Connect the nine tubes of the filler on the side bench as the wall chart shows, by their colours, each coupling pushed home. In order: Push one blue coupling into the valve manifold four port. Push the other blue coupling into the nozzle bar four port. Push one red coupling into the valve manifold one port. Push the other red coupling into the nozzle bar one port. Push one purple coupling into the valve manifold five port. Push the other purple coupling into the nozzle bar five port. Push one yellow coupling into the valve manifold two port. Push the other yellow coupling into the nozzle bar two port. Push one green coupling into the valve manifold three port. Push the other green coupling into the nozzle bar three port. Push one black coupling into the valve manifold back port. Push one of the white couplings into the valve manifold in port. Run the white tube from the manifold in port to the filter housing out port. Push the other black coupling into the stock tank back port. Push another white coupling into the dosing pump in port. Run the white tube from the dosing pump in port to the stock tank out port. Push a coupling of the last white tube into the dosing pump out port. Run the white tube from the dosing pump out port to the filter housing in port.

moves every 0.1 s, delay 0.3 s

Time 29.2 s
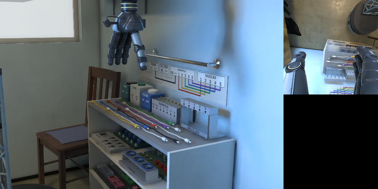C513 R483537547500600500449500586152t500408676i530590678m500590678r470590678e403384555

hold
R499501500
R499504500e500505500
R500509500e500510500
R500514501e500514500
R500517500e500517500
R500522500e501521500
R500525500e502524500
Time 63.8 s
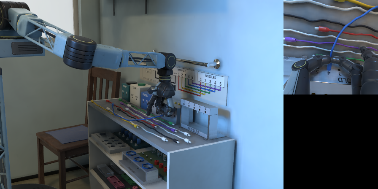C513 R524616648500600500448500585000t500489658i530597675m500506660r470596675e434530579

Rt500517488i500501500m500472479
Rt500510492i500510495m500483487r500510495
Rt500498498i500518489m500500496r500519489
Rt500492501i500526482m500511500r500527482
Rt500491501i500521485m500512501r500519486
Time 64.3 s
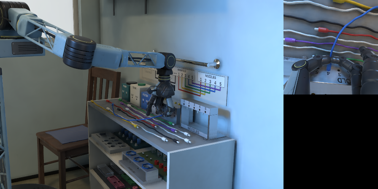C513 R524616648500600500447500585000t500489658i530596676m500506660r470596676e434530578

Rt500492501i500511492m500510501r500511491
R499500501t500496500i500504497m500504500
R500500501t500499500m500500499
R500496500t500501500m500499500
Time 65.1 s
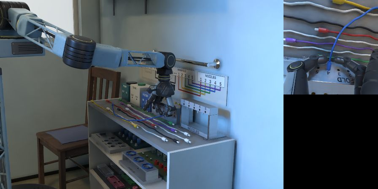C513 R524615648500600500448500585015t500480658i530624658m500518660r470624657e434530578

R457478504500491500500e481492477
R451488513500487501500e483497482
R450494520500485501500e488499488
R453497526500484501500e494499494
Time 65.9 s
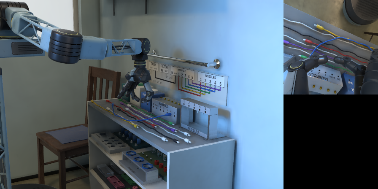C513 R493599657501600500426501567015t500480658i530624658m500518660r470624657e423523564

R471502547500480501500e522502524
R472502548500480500500e523502527
R472503548500481501500e523503528
R473504548501481501500e523503531
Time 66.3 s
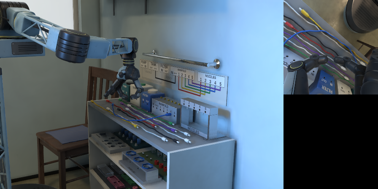C513 R479599676500600500409501542015t500480658i530624658m500518660r470624657e429523570

R474504547501482501500e523503534
R474505547500484501500e523505537
R475508547500484501500e522507540
R476513545501486501500e519509541
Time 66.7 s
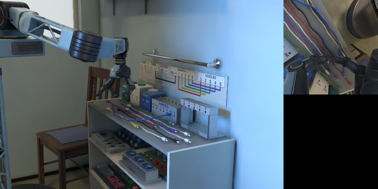C513 R467601697500600500401500514015t500480658i530624658m500518660r470624657e440524583

R480523539501491501500e513516536
R486531531501495501500e508517530
R493529519e507503520
R498522508e507490510
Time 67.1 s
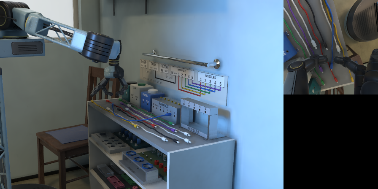C513 R457605717499600499400499492015t500480658i530624658m500518660r470624657e450527600

R500511501
hold
hold
hold
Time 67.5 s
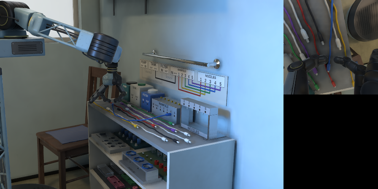C513 R454617724498600499401498489015t500480658i530624658m500518660r470624657e454528610

hold
hold
hold
R501500499
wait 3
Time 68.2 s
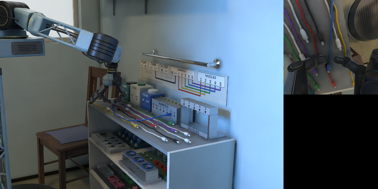C513 R454617724498600500401498489015t500480658i530624658m500518660r470624657e454528610

R498501509
R498504518499500500500
R498508520
R498512516e507498520
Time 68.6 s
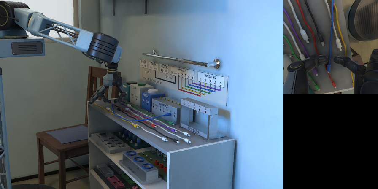C513 R455617724498600500401498489015t500480658i530624658m500518660r470624657e454528610

R498513510e506494513
R499512506e505492509
R500509502e502497504
R500506501e500501501
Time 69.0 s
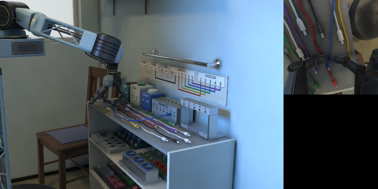C513 R454620731498600499401498490015t500480658i530624658m500518660r470624657e457529619

hold
R499503500
Rt500500501m500499500
Rt500503501m500495500
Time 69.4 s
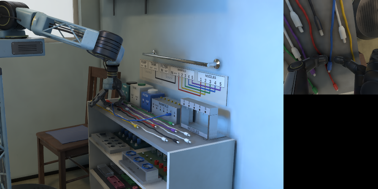C513 R454624732498600499401498490014t500480657i530624658m500518660r470624657e458527621

hold
Rt500499501m500495500
Rm500495500
Rm500495500
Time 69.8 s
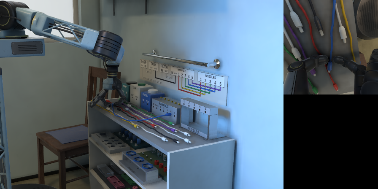C513 R454624732499600499401499490012t500481657i530624658m500517660r470624657e458527621

Rm500495500
Rm500495500
Rm500495500
Rm500495500
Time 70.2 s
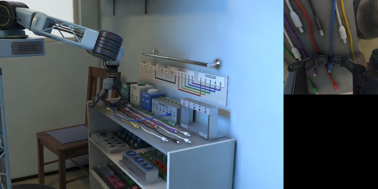C513 R454624732499600499401499490006t500481657i530624658m500510660r470624657e458527621

R499500501t500505499i500499500m500494496r500498502
R499490501t500512495i500496503m500485489r500494505
R499476500t500519490i500494505m500476481r500493506
R500459498500501500500t500520489i500494505m500473478r500492506e503480492
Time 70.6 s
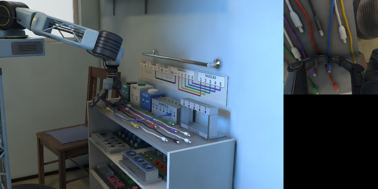C513 R454624732499600499401499490001t500481657i530624658m500505660r470624657e458527621

R502448497501502500500i500495504r500492506e503474490
R503445495501502500500t500519488i500496503m500472478r500492506e502472486
R504445493501502500500t500519488i500496503m500471477r500492505e501470485
R505445491502503500500r500492505e499470484
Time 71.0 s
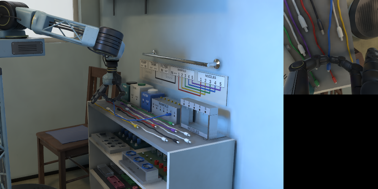C513 R454614732499600500400499490000t500484657i530614666m500504660r470618663e459521620

R506446489502504500500t500520487i500498502r500492505e497472481
R507447486503505500500r500492505e494474478
R509447484503505500500r500493503e492475474
R511449480504506500500i500497502r500496502e488479469
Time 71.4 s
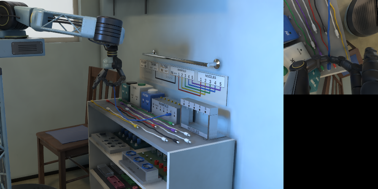C513 R455590729500600502400500494000t500485658i530610669m500504661r470607670e459509613

R514452476505507500500i500496502r500497501e485482464
R516456471507508500500r500496502e480485459
R517459467507508499500i500498501e476491456
R519460464508509499500i500496502e472494455
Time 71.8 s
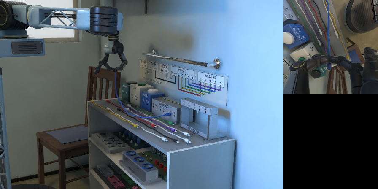C513 R459567723501600508400501502000t500485658i530607670m500504661r470599675e455498602

R521465462508510500500e470497456
R522469460507510500500i500496502e469500458
R521473462506509499500i500497501
R513484476504506500500i500497501
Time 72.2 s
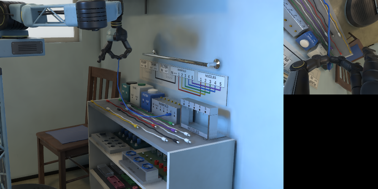C513 R466548709504598519401502514000t500485658i530603673m500504661r470595676e444493583

Ri500497501
R501501501i500497501
R500500500
hold
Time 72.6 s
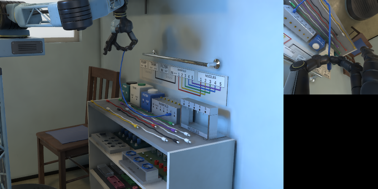C513 R474537694508596527404500527000t500485658i530598675m500504661r470595677e432493569

hold
R500501502
hold
R504497493501502499500
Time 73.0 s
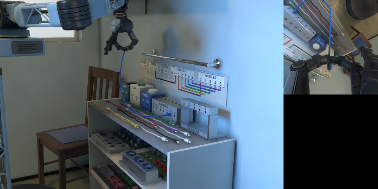C513 R474537694507596527404500527000t500485658i530595676m500504661r470595677e432493568

R513490474502506499500e483502481
R521485458503510499500e473504473
R525485452504511499500e470505473
R526488453503511498500e469503473
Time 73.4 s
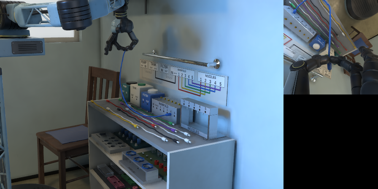C513 R475537693508596527404500528000t500485659i530595676m500504661r470595677e432493568

R526490453502511498500e472501477
R525491452502511498500e474503481
R526492452502511499500e476503483
R526494452501511499500e479502486
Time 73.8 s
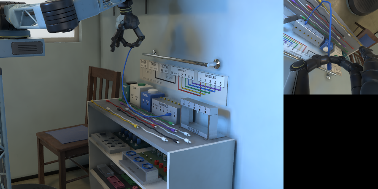C513 R485531674514594530410500543000t500485659i530595676m500504661r470595677e419495556

R526496452500510499500e482500488
R527499452500509500500e485500491
R527503453499509501500e490500494
R528510456498508501500e493501496
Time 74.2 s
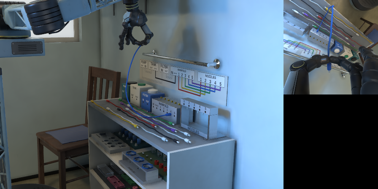C513 R496528652521593530418500557000t500485659i530595676m500504661r470595677e408496549

R527519458498507501500e497505498
R528523459497506502500e500504500
R527528462496506502500e503507502
R527530465496506502500e506506504
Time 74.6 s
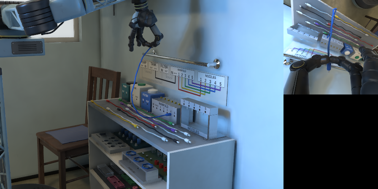C513 R508529631523593527426499567000t500485659i530595676m500504661r470595677e403497546

R525535466495506503500e508506505
R525537468495506503500e511506507
R525539472495506503500e513509509
R523542475495506504500e517510512
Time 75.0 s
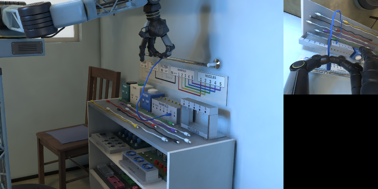C513 R519541614522595522432499573000t500485659i530595676m500504661r470595677e405500547

R521546477493506506500e521507515
R520548481492506508500e527506520
R518549486491506510500e531506525
R517551490491505510500e533510529
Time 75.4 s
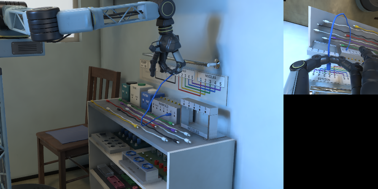C513 R529558600517597515438499579000t500485659i530595676m500504661r470595677e410504551

R519552495493504507500e529516529
R519547499496502503500
R517534503
R513520505
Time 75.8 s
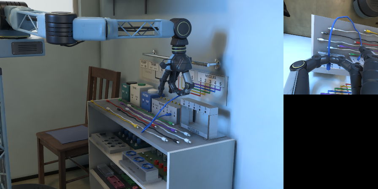C513 R537579592503600503445499584000t500485659i530595676m500504661r470595677e423507561

R507509505
R502502502
hold
hold
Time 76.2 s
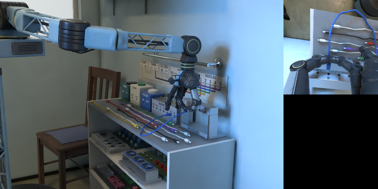C513 R544595592500600500447499585000t500485659i530595676m500504661r470595677e432513570

hold
hold
hold
R499499501
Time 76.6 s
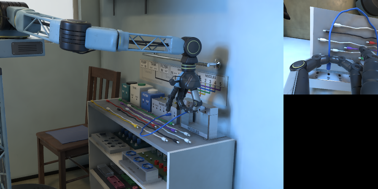C513 R545595592500600500447500585000t500485659i530595676m500504661r470595677e432514570

hold
hold
hold
R501500501
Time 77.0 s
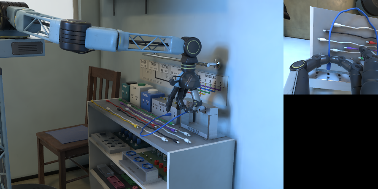C513 R544595592500600500447500585000t500485659i530595676m500504661r470595677e432514570

R502500502
R503500503
R504500503
R504500503
R504500503
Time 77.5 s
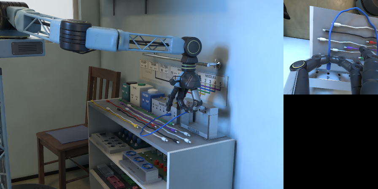C513 R545595593500600500447500585000t500485659i530595676m500504661r470595677e432514571

R504500503
R503501502
hold
R501502501
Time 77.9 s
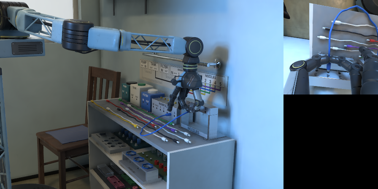C513 R547596594500600500447500585000t500485659i530595676m500504661r470595677e434513572

R502502502
R502502502
R502501502
R502501502
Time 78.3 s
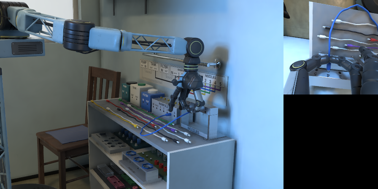C513 R548596594500600500447500585000t500485659i530595676m500504661r470595677e435514573

R502501503
R502499503
R502497503
R503497503t500520486
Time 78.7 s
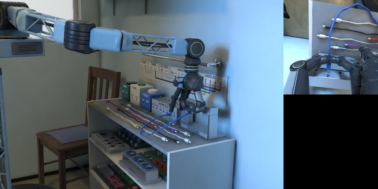C513 R548597595500600500447500585000t500485659i530595676m500504661r470595677e436514574

R504497504
R505498504
R505498505
R505498505t500519487m500471477
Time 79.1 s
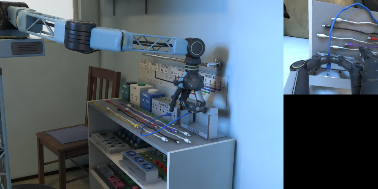C513 R549597595500600500447500585000t500485659i530595676m500504661r470595677e436514575

R507498506500500500500t500517488i500501500m500474480r500501499
R508498506t500515490i500503499m500477483r500503498
R508498508t500513492i500505498m500480486r500505497
R509498509t500511493i500506497m500484489r500507496
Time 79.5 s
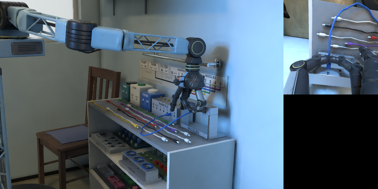C513 R550596596500600500447500585000t500485659i530595676m500504661r470595677e437513576

R511498510t500509495i500508496m500487492r500508496
R500500501500500500500t500506496i500509495m500491494r500509495 B500500500
R500500501500499499500t500505497i500510494m500493496r500510495
R501500502i500509494r500509495
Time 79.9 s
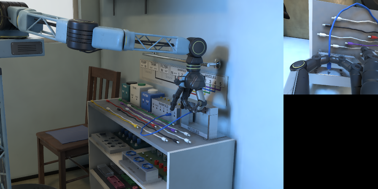C513 R550596596499600499448500585000t500485659i530601674m500505661r470601673e438513577

Rm500491495r500506496
Rt500506496m500491494
R502500501t500507496m500490494
Rm500489493
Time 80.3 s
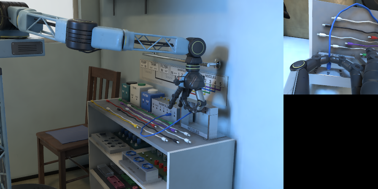C513 R550596596500600499448501585000t500485659i530612667m500505662r470613667e437513576

R502499502t500508495r500499500
R502499503i500499500m500488492r500499501
Rt500509495i500499501m500487492r500499501
R502499503t500509494i500498501m500486491r500498501
R504499505
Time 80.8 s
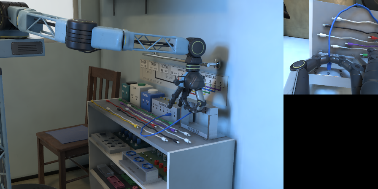C513 R550596595500600499448500585000t500485659i530613666m500505662r470614666e437513576

R506499506t500510494i500498501m500485490r500498501
R506499506i500499501r500499501
R506498506t500508495m500488493
R506498507t500505496i500501500m500492495r500501500
R506498508t500505497i500503498m500493496r500503498
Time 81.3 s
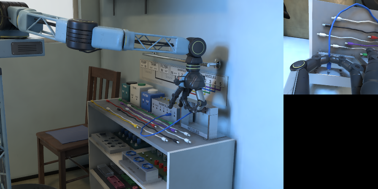C513 R550596596500600499448500585000t500485659i530611667m500505661r470611667e438513577

R506498508i500504497r500504497
R505498506500499500500i500504497m500492496r500504497
R505497505t500506496m500492495
R505497506t500507496i500501500m500491495r500501499
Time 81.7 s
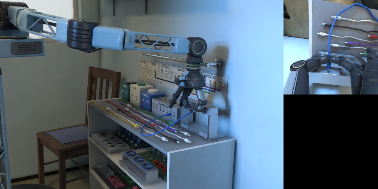C513 R551596597500600499448500585000t500484660i530612667m500505661r470612667e438513577

Rt500507495i500499500m500490494r500499500
Rt500508495r500499501
R505497506m500489493r500499501
Rt500509494i500499501m500488492r500498501
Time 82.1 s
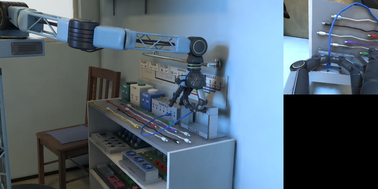C513 R551595597499600499448500585000t500484660i530616664m500505662r470616664e439512578

R500500501500500500500i500498502r500498502
R497499501t500510494m500487491r500498501
R496497502500499499500i500498502m500486491r500498501
Ri500498501m500487492r500498501
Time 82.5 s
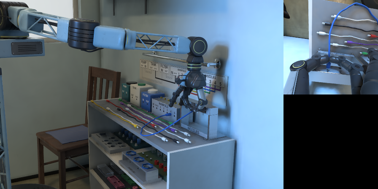C513 R551595597499600499448500585000t500484660i530614665m500505662r470614665e439512578

R499499501m500487491
R500499501t500510493m500486490r500499501
Rt500511493i500499500m500485490
Ri500500501m500486490
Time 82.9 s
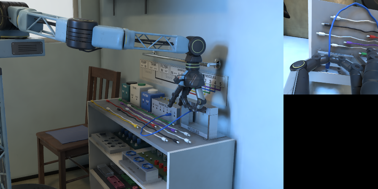C513 R550595597500600499447501585000t500484660i530612667m500504661r470611667e437512576

Rt500506495i500505497m500494494r500504497
Rt500500497i500510492m500506497r500511492
Rt500496498i500511491m500513499r500513490
R500499502t500495499i500510492m500513500
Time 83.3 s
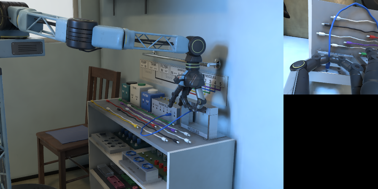C513 R550595597500600499447501585000t500484660i530611668m500504661r470611668e437512576

Rm500508501
R500500500t500498500r500502498
hold
R499496499
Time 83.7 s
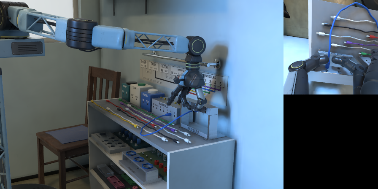C513 R550595597500600499447501585010t500482658i530623658m500515660r470623659e437512576

R497485499
R492475499500499500500
R481472503501497500500
R471476510501494500500
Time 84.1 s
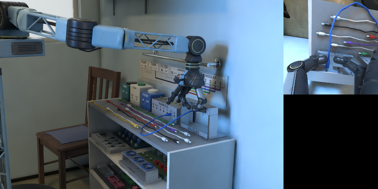C513 R550594597500600499447501585014t500480658i530625657m500517660r470625657e437512576

R465487525501490501500e480498479
R465496538501487501500e486503486
R467500545501486501500e490504491
R467499545500486501500e495500495
